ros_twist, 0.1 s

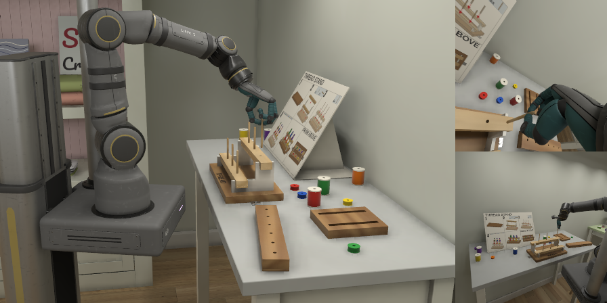R 384 148 187, 2 -9 -100, 96 -29 5, 0, tips 15 30 90, 16 45 92, 5 36 59. Base. Camera 455 -1139 465, -12 96 -26, 99 12 0

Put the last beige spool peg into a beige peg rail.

twist: {linear: {x: -0.004, y: 0.029, z: -0.059}, angular: {x: 0.02, y: -0.01, z: 0.07}}
gripper: {position: 0.000}
thumb: {thumb_x: 0.000, thumb_y: 0.000, thumb_z: 0.000}
index: {index_x: 0.000, index_y: 0.000, index_z: 0.000}
middle: {middle_x: 0.000, middle_y: 0.000, middle_z: 0.000}
cmd_vel: {linear: {x: 0.000, y: 0.000}, angular: {z: 0.00}}
